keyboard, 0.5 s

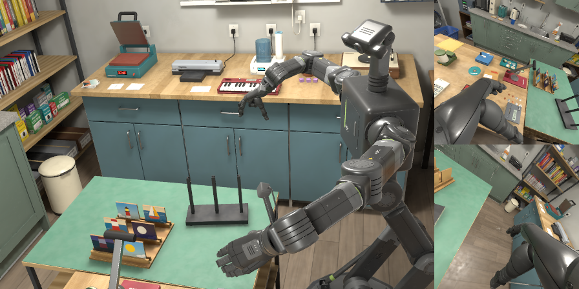R 72 898 1759, 0 100 0, -88 0 48, 96, tips 15 -12 123, 23 106 124, 6 106 125, -10 40 66, -21 39 59. L -8 766 828, -2 67 74, 93 -25 26, 96, tips 15 12 123, 21 -106 124, 4 -106 125, -13 -107 122, -28 -104 102. Base. Camera 1215, -5 50 86, 100 9 0

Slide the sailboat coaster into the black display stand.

R> d1 L> d1 B -26 -70 9.0
